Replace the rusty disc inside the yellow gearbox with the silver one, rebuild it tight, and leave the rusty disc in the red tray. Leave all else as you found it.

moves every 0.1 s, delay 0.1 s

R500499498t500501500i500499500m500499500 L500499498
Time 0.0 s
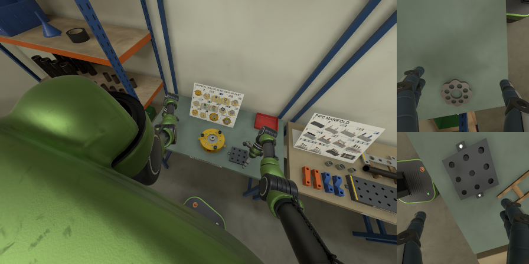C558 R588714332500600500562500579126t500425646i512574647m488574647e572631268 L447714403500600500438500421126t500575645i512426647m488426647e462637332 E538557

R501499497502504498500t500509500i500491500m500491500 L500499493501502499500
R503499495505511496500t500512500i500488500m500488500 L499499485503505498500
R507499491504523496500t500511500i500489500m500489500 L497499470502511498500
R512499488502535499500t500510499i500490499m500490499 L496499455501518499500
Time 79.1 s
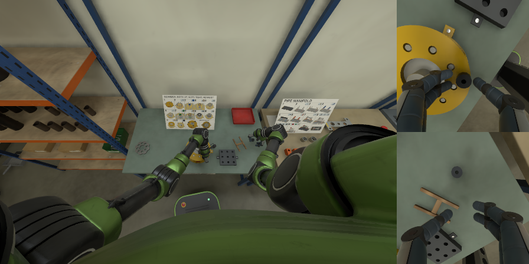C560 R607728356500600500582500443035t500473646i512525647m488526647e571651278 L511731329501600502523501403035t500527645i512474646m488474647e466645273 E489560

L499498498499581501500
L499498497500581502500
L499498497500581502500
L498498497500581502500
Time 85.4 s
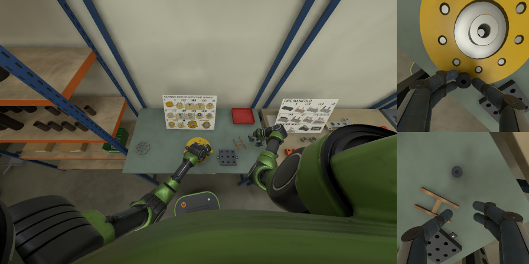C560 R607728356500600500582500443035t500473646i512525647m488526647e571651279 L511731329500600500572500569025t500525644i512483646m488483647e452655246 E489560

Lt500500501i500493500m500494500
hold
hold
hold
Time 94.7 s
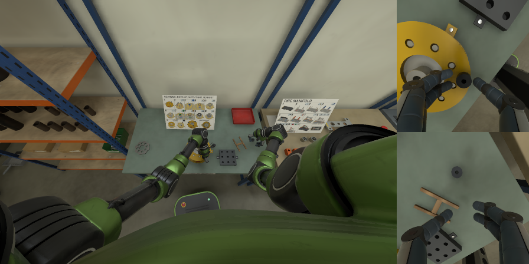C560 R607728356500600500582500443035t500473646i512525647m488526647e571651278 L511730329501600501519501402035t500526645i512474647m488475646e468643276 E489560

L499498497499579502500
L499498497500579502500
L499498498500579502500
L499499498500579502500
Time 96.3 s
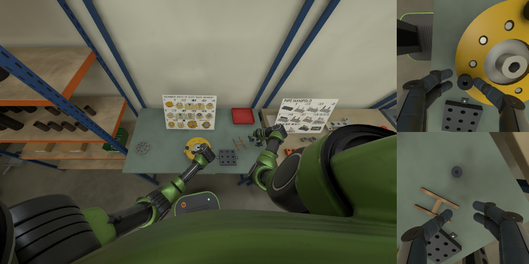C560 R607728356500600500582500443035t500473646i512525647m488526647e571651279 L511731328499600498509502600032t500526645i512476647m488476646e455655247 E489560

L500499501502515499500i500504500m500504500
Lt500502500i500504500m500504500
Li500505500m500504500
Li500504500m500504500
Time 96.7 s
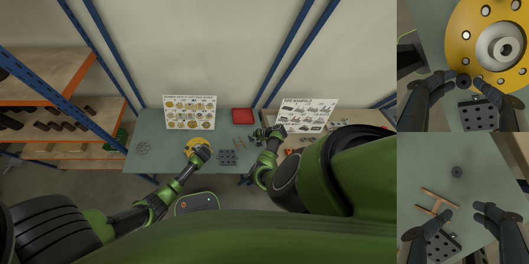C560 R607728356500600500582500443035t500473646i512525647m488526647e571651279 L511731329499600500527500596029t500527645i512481646m488480646e454655246 E489560

Li500504500m500504500
Li500505500m500504500
Li500500501m500505500
Lt500493498i500504498m500504498
Lt500481493i500513494m500513494
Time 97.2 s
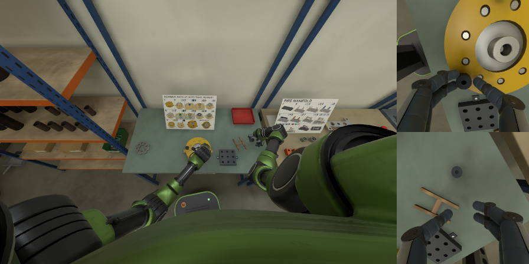C560 R607728356500600500582500443035t500473646i512525647m488526647e571651279 L511731329500600500528500596025t500527645i512485647m488485647e454655246 E489560

Lt500470487i500522489m500522489
L499499499500494499500t500469484i500525487m500525487
L499499499500477499500i500525487
L499499498500458500500i500526487m500526487
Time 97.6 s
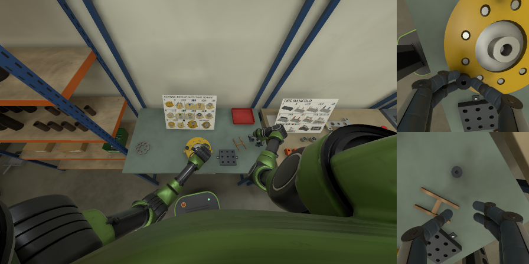C560 R607728356500600500582500443035t500473646i512525647m488526647e571651278 L511731329500600500525500597017t500520643i512487646m488486646e454655246 E489560

L500499498500442500500t500476489i500521490m500522490
L500498499501431501500t500479491i500519492m500520492
L500499499501425501500t500475489i500521490m500522490
L499499500501422501500t500472486i500524488m500524488
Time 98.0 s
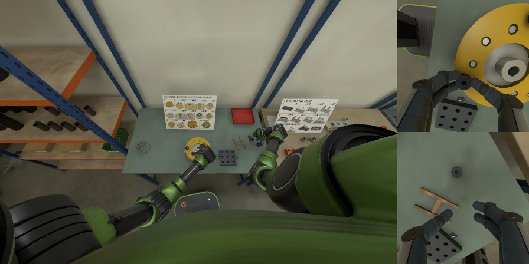C560 R607728356500600500582500443035t500473646i512525647m488526647e571651278 L511731329501600499463501593017t500521643i512487646m488486646e461653252 E489560

L499499500501422501500t500470485i500526487m500526487
L499498500500422501500
L499498500500421501500
L498498500499421501500
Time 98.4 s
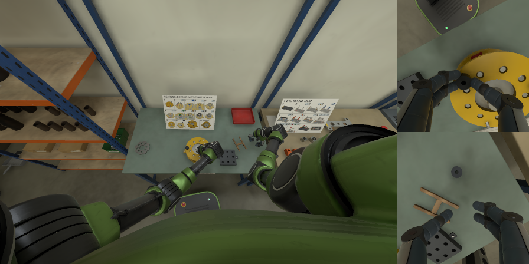C560 R607728356500600500582500443035t500473646i512525647m488526647e571651279 L511731329502600500409501542016t500521643i512487645m488486646e470649261 E489560

L498498500499421501500
L497498499498422501500
L497498499498422501500
L497499499498421500500
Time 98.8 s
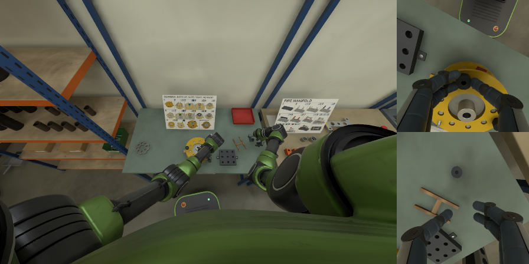C560 R607728356500600500582500443035t500473646i512525647m488526647e571651278 L511731329501600501415501447016t500521643i512487646m488487646e476640276 E489560

L497499498499421500500
L497499498499421500500
L497499498499421499500
L498499498499421499500
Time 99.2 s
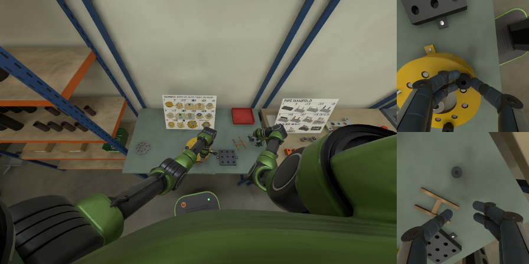C560 R607728356500600500582500443035t500473646i512525647m488526647e571651278 L511731329499600502486501401016t500521643i512487646m488487646e470641277 E489560

L498499497499421498500
L498499497500421498500
L498499497500421498500
L498499497500420498500
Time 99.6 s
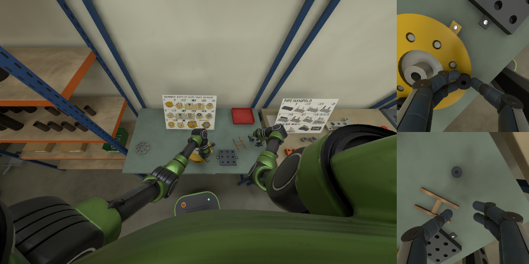C560 R607728356500600500582500443035t500473646i512525647m488526647e571651278 L511731329498600501558502419016t500521643i512487646m488487646e463647270 E489560

L499499497500420498500
L499499497501421498500
L499499497501425498500
L500498497502431498500
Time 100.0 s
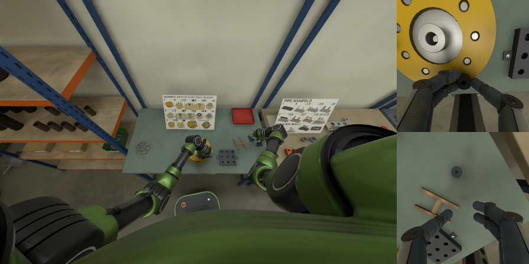C560 R607728356500600500582500443035t500473646i512525647m488526647e571651278 L511731329498600499600502493016t500521643i512488646m488487646e455653256 E489560

L500498498502440498500
L500498498502459498500
hold
L500499499502491499500
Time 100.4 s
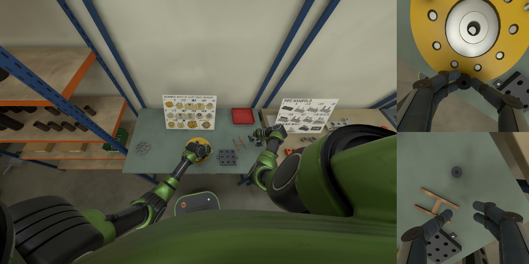C560 R607728356500600500582500443035t500473646i512525647m488526647e571651278 L511731329500600499579501561016t500521643i512488646m488487646e452655247 E489560

hold
Lt500473488i500524489m500524488
L500499499t500478491i500519491m500520490
Lt500480492m500519491
